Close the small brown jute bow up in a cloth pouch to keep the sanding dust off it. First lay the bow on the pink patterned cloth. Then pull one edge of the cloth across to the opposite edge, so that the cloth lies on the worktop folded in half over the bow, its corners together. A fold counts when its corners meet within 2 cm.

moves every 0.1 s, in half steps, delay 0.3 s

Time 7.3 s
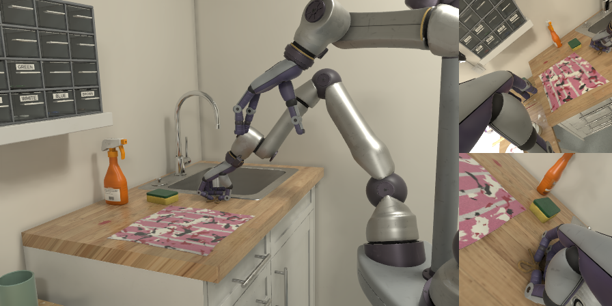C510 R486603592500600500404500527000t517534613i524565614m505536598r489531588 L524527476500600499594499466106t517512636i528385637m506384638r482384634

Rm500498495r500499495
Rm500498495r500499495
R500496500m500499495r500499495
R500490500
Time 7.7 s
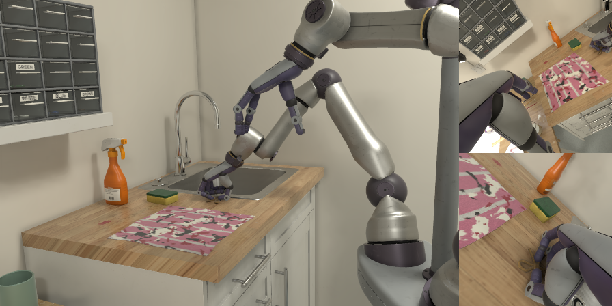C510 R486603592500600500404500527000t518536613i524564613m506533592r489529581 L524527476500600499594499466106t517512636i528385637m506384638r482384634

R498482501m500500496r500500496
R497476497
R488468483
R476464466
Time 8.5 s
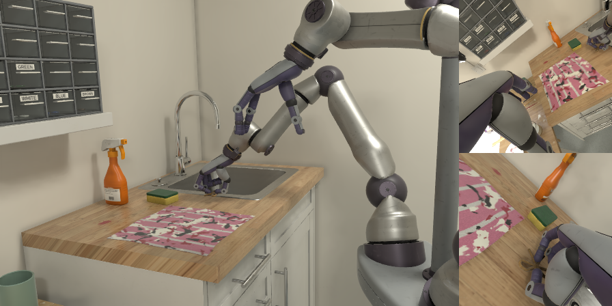C510 R483594587499600500404500527000t517537612i524564613m506532583r489528573 L524527476500600499594499466106t517512636i528385637m505384638r482384634

R437498409500498500500
R437500409
R441506415
R446514421
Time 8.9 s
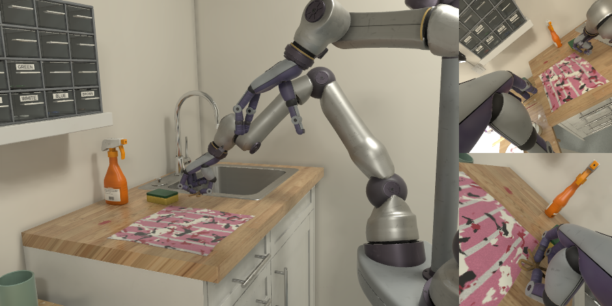C510 R472592571500600500404500527000t517537612i524564613m505532583r489528573 L524527476500600499594499466106t517512636i528385637m505384638r482384634

R458526438
R470538455
R480540473
R488532483
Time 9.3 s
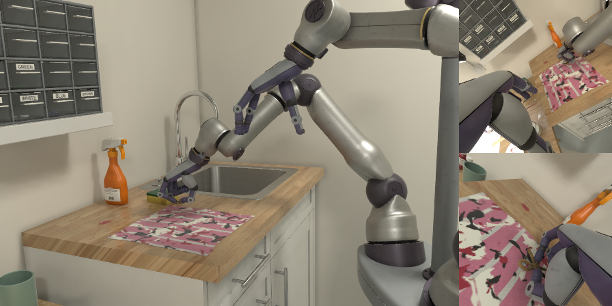C510 R459593553500600500404500526000t517537612i524564613m505532583r489528573 L524527476500600499594499466106t517512636i528385637m506384638r482384634

R493518492
hold
hold
hold
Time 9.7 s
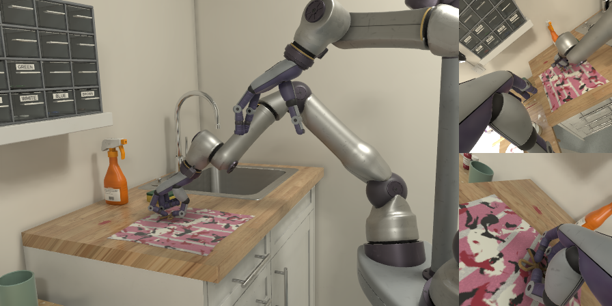C510 R454601546500600500404500526000t517537612i524564613m506532583r489528573 L524527476500600499594499466106t517512636i528385637m506384638r482384634

Rt500501500
Rt500500501i500501500
Rt500499500
Rt500497501i500502500
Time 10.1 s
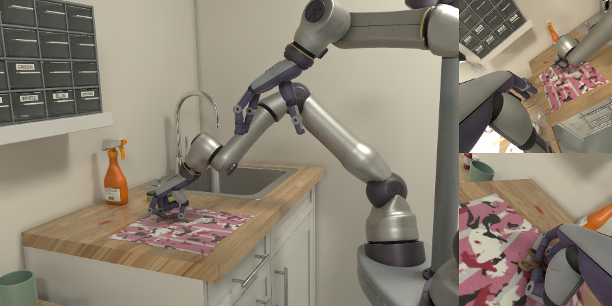C510 R454601545500600500404500526000t517537612i524564613m505532583r489528573 L524527476500600499594499466106t517512636i528385637m505384638r482384634

Rt500497500i500503500
Rt500497500i500503500
Rt500493501i501509500m500502507r500501507
Rt500493502m500503510r500502510
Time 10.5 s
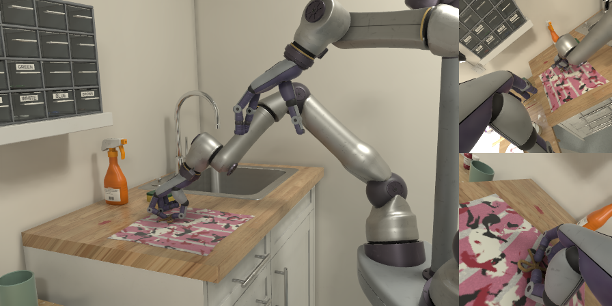C510 R454601545500600500404500526000t517535613i524566613m506532583r489528573 L524527476500600499594499466106t517512636i528385637m506384638r482384634

Rt500495501i501506501m500503510r500502510
Rt500498499m500502508r500502508
Rm500502506r500501506
hold
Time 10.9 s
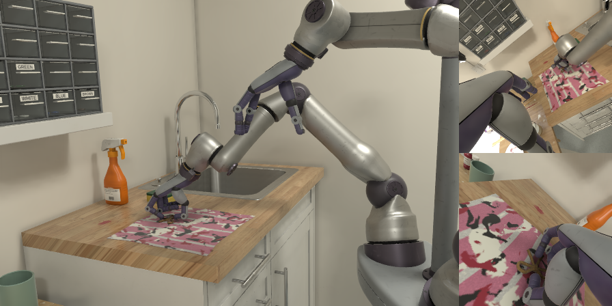C510 R454601545500600500404500526011t517527614i525575614m505534592r489529582 L524527476500600499594499466106t517512636i528385637m505384638r482384634

hold
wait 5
R502490499
R504472499
R513456494500506500500
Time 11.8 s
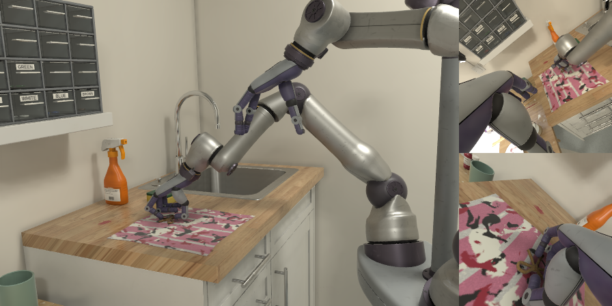C510 R454601545500600500404500526012t517527613i525575614m506536598r489530588 L524527476500600499594499466106t517512636i528385637m505384638r482384634

R525450487502516499500
R534454482502524499500
R538464481500526500500
R536472481500524500500
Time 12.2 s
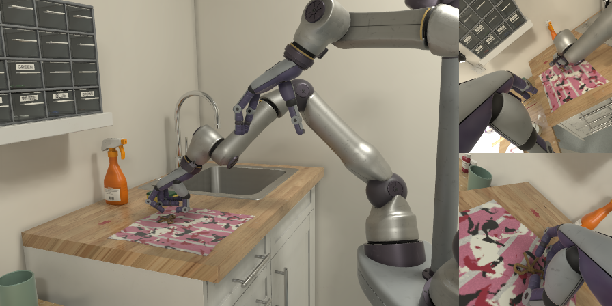C510 R456595544500600499404500529012t517527613i525575614m505536598r489530588 L524527476500600499594499466106t517512636i528385637m505384638r482384634

R529478486500520500500
R520486489499514498500
R509494495
hold
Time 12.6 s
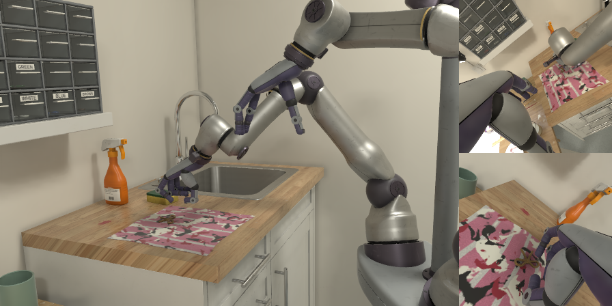C510 R463587540499600500411499546012t517527613i525575614m505536598r489530588 L524527476500600499594499466106t517512636i528385637m505384638r482384634

R500500500502500499500
hold
hold
Rt500499502i500502503m500500502
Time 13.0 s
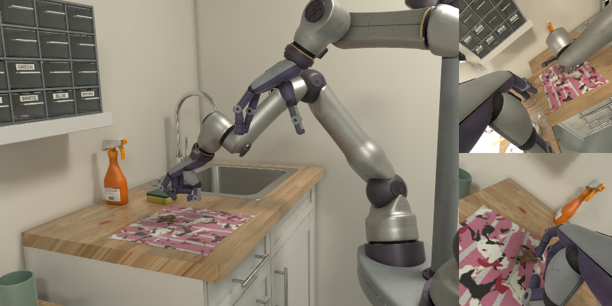C510 R465586539500600500414500550012t517527613i525575614m505536598r489530588 L524527476500600499594499466106t517512636i528385637m506384638r482384634

Rt502494511i500509514m500507511r500502506
Rt504483520i502524522m500522526r499514525
Rt497471520i502529519m500551536r497543543
Rt497469511i502528508m500568527r494575538
Rt500479502r494568519
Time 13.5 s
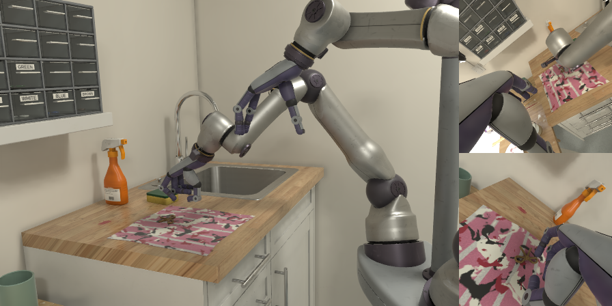C510 R465586539500600500414500550017t518525617i525579620m505538602r489531589 L524527476500600499594499466106t517512636i528385637m506384638r482384634

Rt500491499
Rt499496499m500511499r499516498
Ri500501500
hold
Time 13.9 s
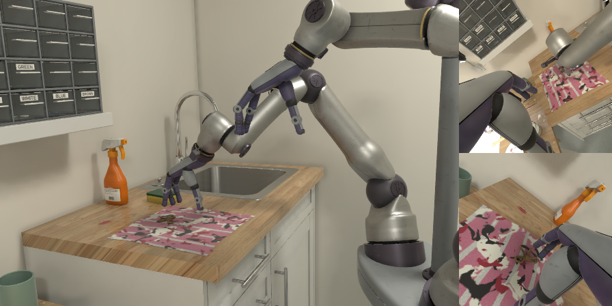C510 R465586539500600500414500550105t518490636i528614638m505609639r483607636 L524527476500600499594499466106t517512636i528385637m506384638r482384634

R509500501500502500500t500505501i499495501m500494500r500495499 L491512503500504500500t500495501i499505501m500506500r501506500
R526498502501508497500t500511501i499489501m500488500r501489499 L475536508500512500500t500489501i499511501m500511500r501511500
R541494503504512494500t500513501i499487500m500489500r501489500 L461558516499520498500t500489501i499513500m500512500r501512500
R550494504504514494500t500512500i499490500m500489500r501488500 L451574519499526498500t500488500i499511500m500512500r501512500
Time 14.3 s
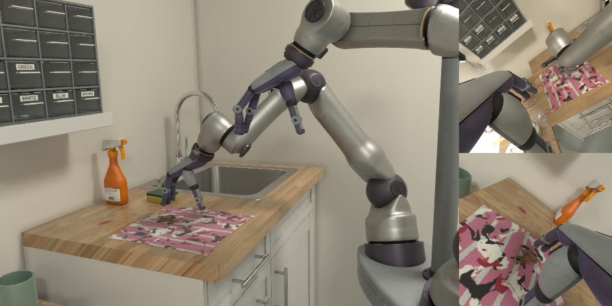C510 R466586539500600500414500550106t517488636i528615637m505615638r482616634 L524527476500600499594499466106t517512636i528385637m505385638r482384634

R556494504506516494500t500511500i499490500m500488500r501488500 L446582521499528498500t500489500i499510500m500512500r501512500
R563492504506518492500t500511500i499489500m500488500r501489500 L443586519499528498500t500489500i499510500m500511500r501511500
R565492505506520492500t500507500i500496500m500499500r500495500 L441586520498528501500t500497500i500502500m500501500r500505500
R566492507508520491500t499500500i500501500m500499500 L442584522498528501500t500488500i499507500m500503500r500503500
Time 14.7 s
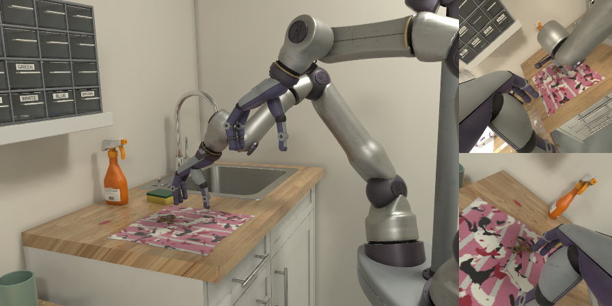C510 R473585540503600502418501557084t517502637i527601638m506603638r484603634 L517538479502600498589498454084t517499637i527399638m505398638r484397634

R565494503508518491500t500501500i500498500m500498500r500498500 L442586522499528498500t500498500i500503500m500503500r500502500
R561496505506518492500t500508499i500494499m500495499 L443586519499528498500t500494500i500504500
R556500504504516492500t500501500i500500499m500498500 L443586519500528500500t500503500i500500499
R550506504504512492500t500502500i500499500m500498500 L448582520500524500500i500499500
